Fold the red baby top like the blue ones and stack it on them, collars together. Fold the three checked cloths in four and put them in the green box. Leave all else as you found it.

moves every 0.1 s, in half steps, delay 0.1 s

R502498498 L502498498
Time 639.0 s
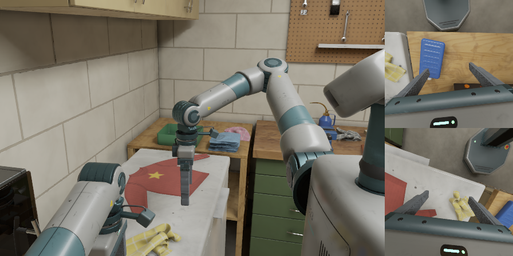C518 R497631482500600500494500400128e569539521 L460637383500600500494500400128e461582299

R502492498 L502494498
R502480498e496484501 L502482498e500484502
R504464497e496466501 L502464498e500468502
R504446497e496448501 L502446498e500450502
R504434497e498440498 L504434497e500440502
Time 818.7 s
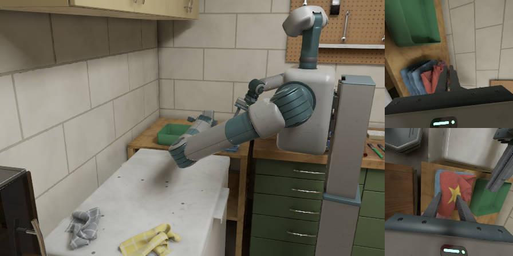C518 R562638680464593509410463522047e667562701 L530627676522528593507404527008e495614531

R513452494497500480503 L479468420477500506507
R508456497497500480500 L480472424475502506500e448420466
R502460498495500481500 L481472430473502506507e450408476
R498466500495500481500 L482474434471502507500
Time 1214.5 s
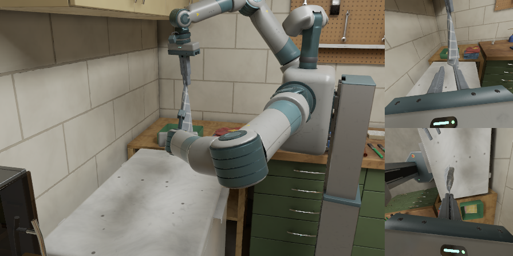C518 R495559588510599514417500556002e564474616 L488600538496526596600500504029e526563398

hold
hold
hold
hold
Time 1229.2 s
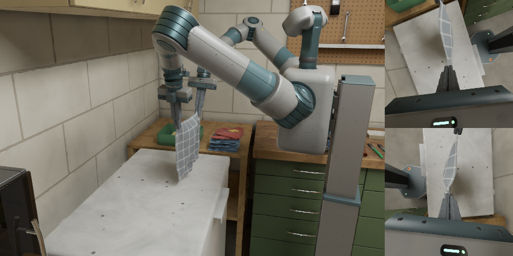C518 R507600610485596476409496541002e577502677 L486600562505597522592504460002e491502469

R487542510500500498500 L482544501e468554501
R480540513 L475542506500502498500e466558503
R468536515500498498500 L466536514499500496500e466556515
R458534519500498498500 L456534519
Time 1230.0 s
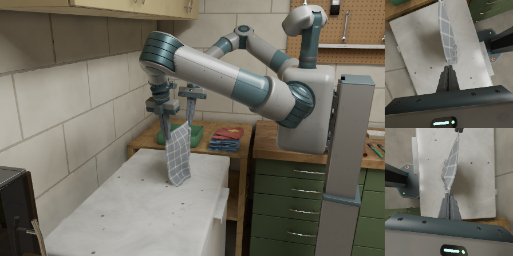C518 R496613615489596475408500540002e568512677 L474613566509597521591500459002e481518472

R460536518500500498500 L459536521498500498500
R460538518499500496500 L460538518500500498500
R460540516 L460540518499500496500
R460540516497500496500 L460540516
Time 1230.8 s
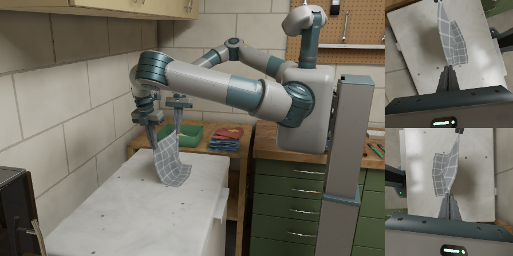C518 R481627622493596473408505539002e557527676 L460627573514597519591495459002e475531483

R462540516 L460540516
R462540518 L462542516
R462540516 L464542518
R462542516 L464542516
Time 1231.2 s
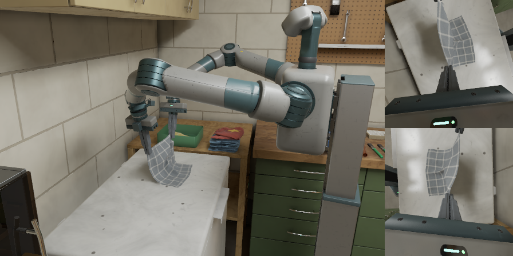C518 R475634625494596473408506539002e552534674 L453634576514597518591494459002e474536489

R466540515 L464540516
R468536515 L468536513
R475530510 L476528512
R483522507 L483520509
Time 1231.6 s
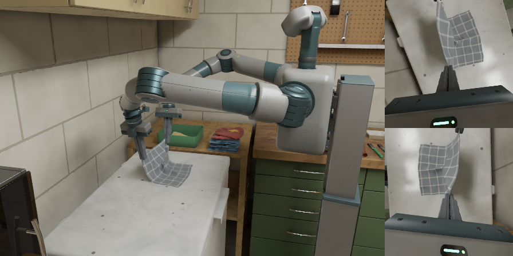C518 R468641627494596473408505539002e548541671 L447642578514597518591494459002e472543494

R490512504 L491512506
hold
hold
hold
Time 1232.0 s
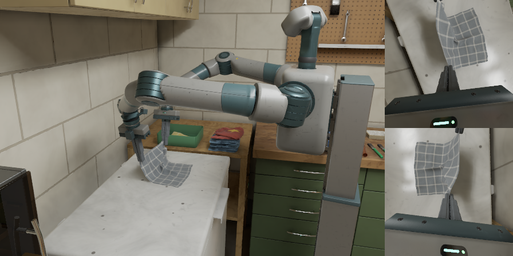C518 R466644628494596473408505539002e546545670 L445644579514597518591495459002e472546496

hold
hold
hold
L502496498
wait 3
R498500502 L498500500
R495502505500500498500 L494502503
R487504508 L487506506500500498500
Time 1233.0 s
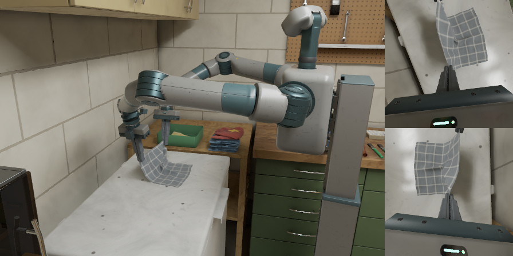C518 R466644628494596473408505539002e546545670 L444644579514597518591495459002e472546496

R481506511498500498500 L481508507499500496500
R476510514498500498500 L475510510
R472512515497500496500 L471510511499500496500
R470512515 L470510515
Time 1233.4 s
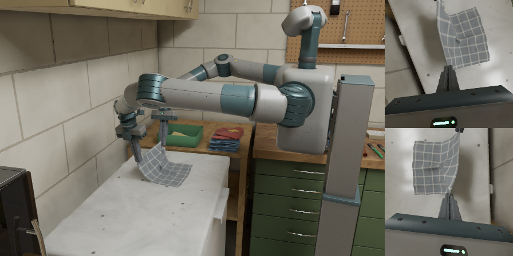C518 R463645630495596472408507539002e544548668 L441645580516597518591493459002e472549499

R470510515500500498500 L470510513498500498500
R470512513500500498500 L470512513
R470510513 L470510513
R472510513500500498500 L472510513500500498500
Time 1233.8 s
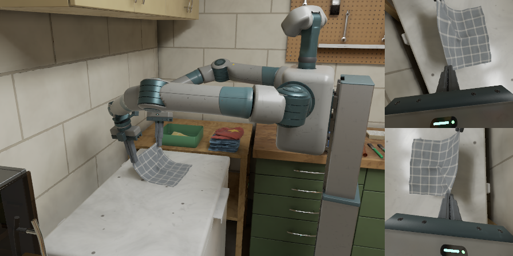C518 R457647633497596471408509539002e540554664 L436647583517597517591491459002e472554506

R476508512 L474508512
R481506509 L479508509
R485504506 L487504506
L494500503
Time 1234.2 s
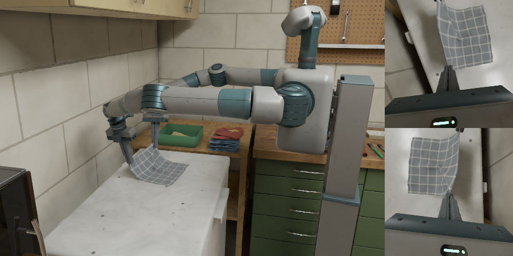C518 R453649635498596471408510539002e536559659 L430649585519597517591490459002e473559512

hold
hold
hold
hold
R508494499 L508494497500500502500
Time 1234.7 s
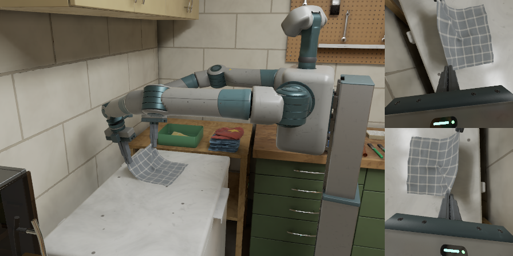C518 R451650635498596471408510539002e535560657 L429650586518597517591490459002e473560514

R514490496501500504500 L514490496501500504500
R521484493503502506500 L523484490501500508500
R529478489504502510500e523458533 L532480487504500510500e493460459
R534474486506502511500e528450538 L540476484506500511500e496452448
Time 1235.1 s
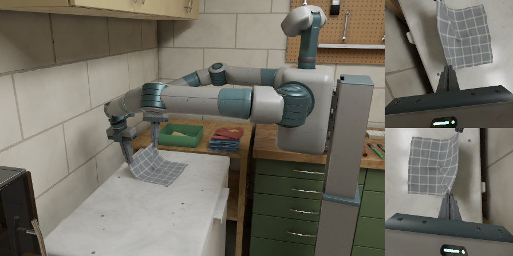C518 R453648635496596472408507539002e537558660 L431648585515597517591493459002e473557511

R538476486506502513500e533448539 L546476483506500513500e499448443
R542478485506502515500 L548478480506498515500e499452443
R542480483506502515500 L550480480506498515500
R544484483507502517500 L550484480508498515500
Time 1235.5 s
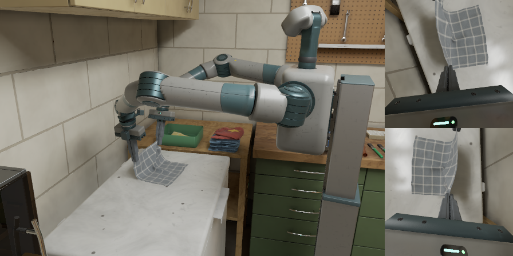C518 R459645632487596476409498541002e543547667 L438645582507598521591502460002e472547500

R544486483507502517500e533462529 L551486480509498517500e504470447
R546492483507502517500e535474531 L551492478509498517500e502484447
R546496483507504519500e533484531 L551496478509498519500e501498445
R546504481507504519500e531492528 L551504480509498519500e500510447
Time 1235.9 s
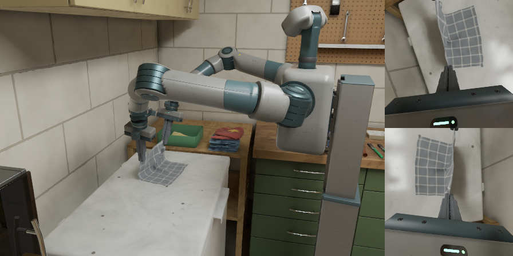C518 R466643630477595480410487542002e550539673 L447643579497597525591513461002e473540490

R546510481507504521500e526500526 L550510480509498521500e500520449
R544516481509502521500e524512527 L550516480509498521500e498532452
R543518479509502521500e523528529 L548518480509498521500
R542522481507502519500e521544529 L546522481509498519500
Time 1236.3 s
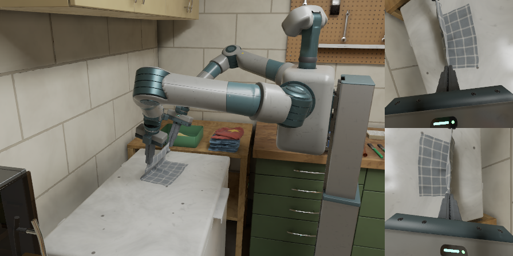C518 R473645627465593486413474542002e555537678 L455645575485594530589526463002e473542480

R540524482507502519500e518550527 L544524483509498519500
R538528484507502519500 L544528483509498519500
R536530484507502519500 L542530483509498519500
R536532484507504519500 L540534484509498517500
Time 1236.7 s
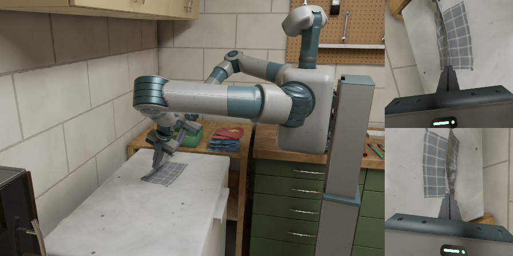C518 R480650624455589491417463542002e559544683 L462650572474590535586538466002e473547475

R534532485507502517500 L536534484508498515500
R532536487506502515500 L534536486506498513500
R528538487504502514500 L532538487506500513500
R524538488504502512500 L529538489506500511500
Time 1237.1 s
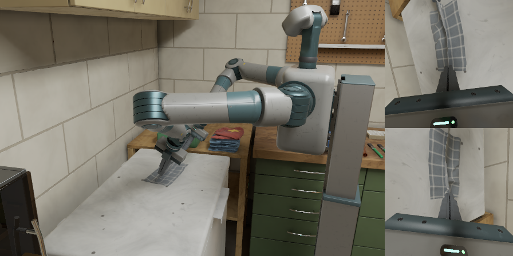C518 R485656621447585495422454542002e561555686 L468656570466586538583546469002e473557471

R523534490504502510500e502550502 L525534490506500509500e503550495
R519528491e504544501 L519528491503498508500e500534502
R513522494501500506500e506536501 L515522494e499524504
R510514496e509530505 L510514496
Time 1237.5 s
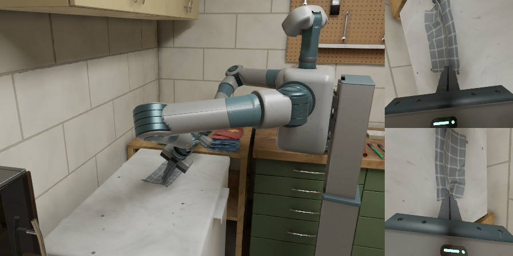C518 R488662620443582497425449541002e563564687 L471662568462583541580552471002e474565470

R504504499500500502500e504518501 L506506497500500502500
Re502508502
hold
hold
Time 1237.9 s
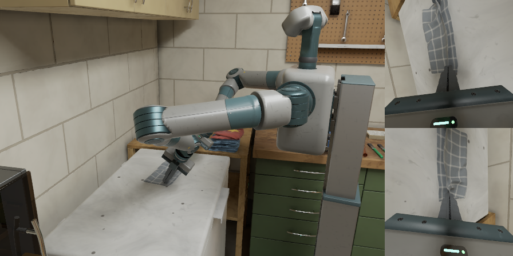C518 R489663620442581497425448541002e564568688 L472663568461582541580552471002e474568470

hold
R502498500500500500510 L500498500500500500510
R502500500500500500507 L500498500500500498507
R504498499 L502498500
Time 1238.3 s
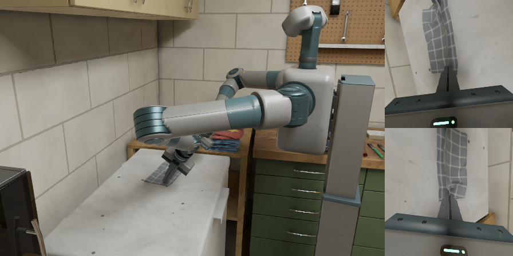C518 R489663620442582497425448541012e564568688 L472663568461583541580552471012e474568470

R504498499500500498507 L504496499500500498507
R506496499 L504494499499500496500
R508494499499500496504 L506492497497500496503
R510492498499498494500 L508492497497500494500
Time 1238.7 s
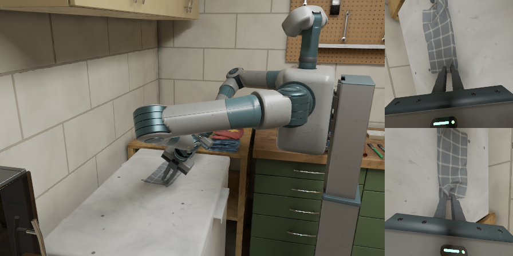C518 R489663620443582497425449541019e564567688 L472663568462583540581551471018e474567469

R514490498497498494500 L513490494497500494500
R521486495497498492500 L521486491497500492500
R529480493496498490500e503468504 L528480485496502490500
R535474490496498488500e503464504 L536474482496502490500
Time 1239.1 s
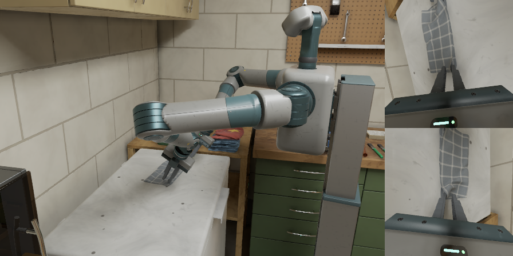C518 R492661619446584495422453541019e564565688 L474661567465585539583547470018e474565469

R537472490496498488503e503462504 L535472480494500489503
R537472490498496490500e505464503 L528472485494494487500e500478502
R532472495501494492504e502462502 L517472493496488486500e499464506
R528476500505490493500e500460498 L508476501498478484500
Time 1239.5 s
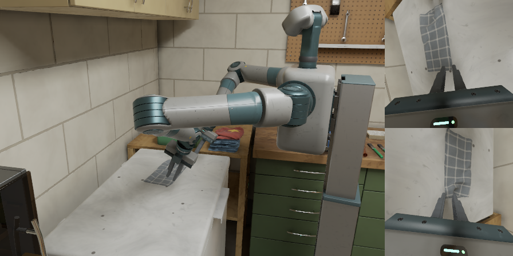C518 R497657618451587493419458541024e565559689 L479657564471589536586541470021e474560468

R525476504509486494500e500458498 L501474506497470482505
R523476506511484494500e499464496 L496474513497464480500
R522474509511482494504e506470501 L493472517497462480500
R520476511511482494500 L491474522497462480500
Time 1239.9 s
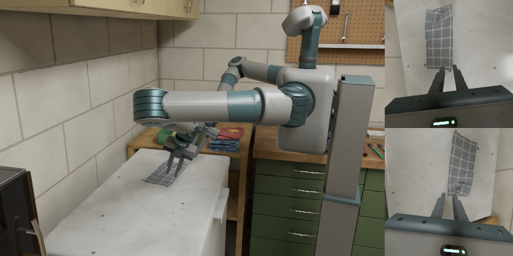C518 R501653618455589493415459532028e566552689 L479653565475592530594531485026e473555471

R518476511514482496503 L490476526497462480504
R518476511514482496500e504470499 L488476528497462480500
R518476509514482496500e504474499 L489478530499462482503
R516478510511484494500e506478501 L487480530499462482500
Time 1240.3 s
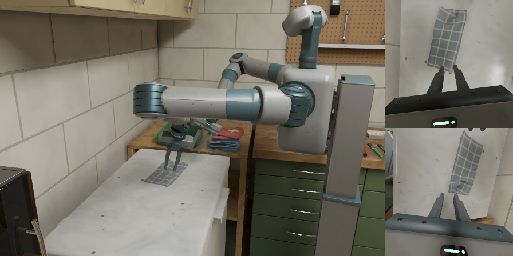C518 R504649620458591495411460520031e567547689 L477649569480595523598519506033e472552477

R516480510511484494504e501474496 L487484532497464482500
R515482506512484496500e499476494 L487488532497464480500
R515482504514482496500e497480494 L487490532497462482504
R514486500512482496500 L487494530498460484500
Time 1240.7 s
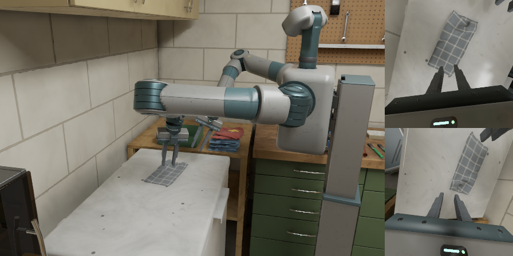C518 R507646622461592497408461508035e568543689 L475646575486597518596509527037e472551483

R512484498512482496505 L487496530496460488500
R512486498511482494500 L487498530496460490500
R512488498511484494500 L487500532495460493504
R512488498512484496500 L485502535495460493500e501504557
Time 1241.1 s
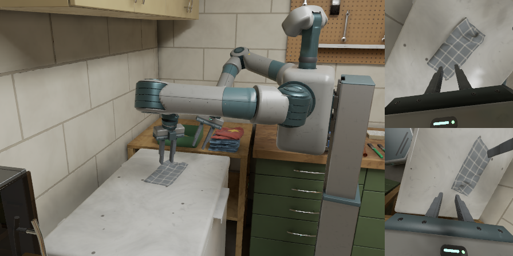C518 R509644622463593499407463496040e567540688 L472646580490599513587502549041e471552491

R512488498512484496504e493492493 L484502537495460493500
R512488496512482496500 L484504537497460492500
R510490496511482494500 L484506539497460492504
R509490494512484496500 L484508539497458492500
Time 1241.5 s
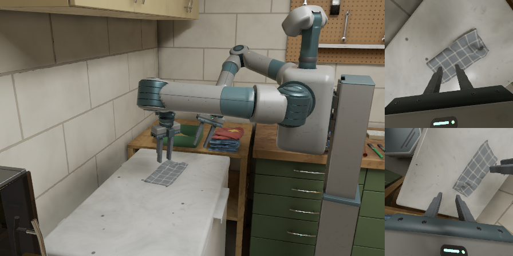C518 R510642622466594502407466484044e566537687 L469647587492599508573500568045e472552500

R507490495512484496504 L482508539495458493500
R509490494512484496500 L482510541495458493500
R507492495511484494500 L481512544495460493504
R507494493509484494500 L482514541495462493500
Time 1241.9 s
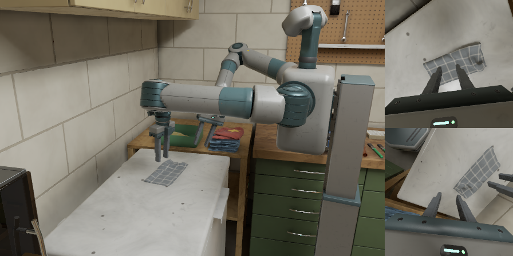C518 R511641621468594505408470473048e564534684 L466649594496600503554499584049e473555509

R505494493510486496500 L484514537497466494500
R505496493508488497500 L487510530497472496500
R505496493506492499503 L489508522500480498500
R503498495504494499500 L494504513500488498500
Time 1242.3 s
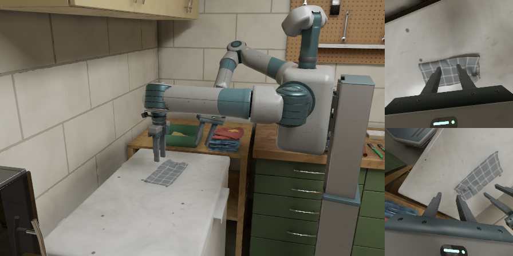C518 R512640620469595507410474465048e562531682 L463651600500600500537500593049e475558518

hold
hold
hold
hold
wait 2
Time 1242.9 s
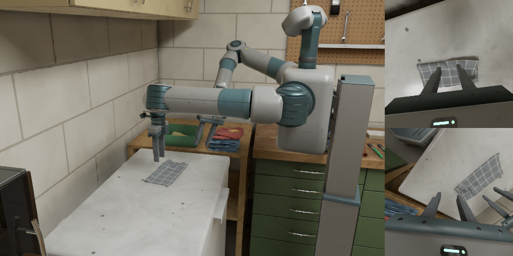C518 R512640620469595508411474462051e561531681 L462652602500600500534500594049e475560521

hold
R501498496
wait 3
R502498498502498500500 L500504498
R499498496502494500503 L498510498
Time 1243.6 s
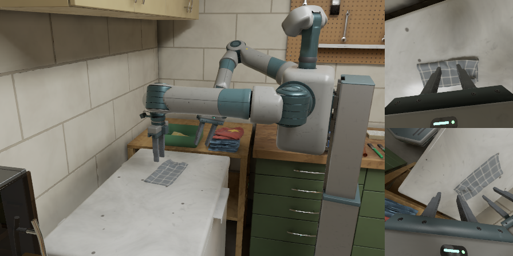C518 R512640620469595508411474463051e561531681 L462652602500600500534500594049e475560521

R499498494506490499500 L493518497
R499498492506486499503e491506493 L491524497500502502500
R499500492510482498500e486504490 L491528497
R499500492510480498500 L493532497498502502500
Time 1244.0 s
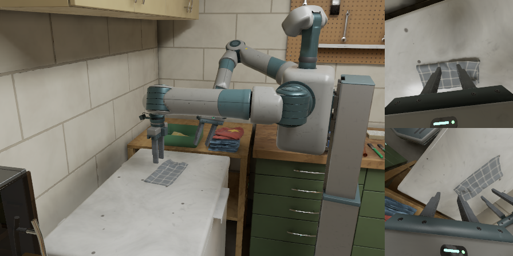C518 R512640619469595509413476458055e559530680 L461654602500600500534500594049e475561521

R499500492510478498500 L495530497498502500500
R499498492510480498503 L498528498500502500500
R498500490510480498500 L498526498
R498500490510482498500 L500526498
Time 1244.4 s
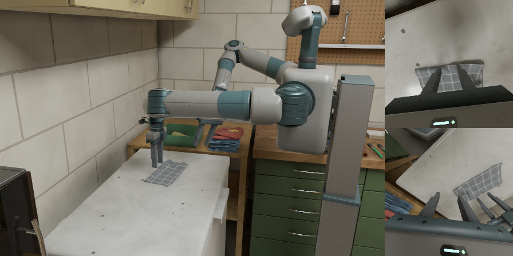C518 R511640618469595510418479446058e557530678 L460660601500600499535501594049e476565522

R498500490508482499500 L500522498
R499500492506484499500e493510497 L502518498
R499500494506488499500e494512499 L502512498
R501500494504490499503 L502510498
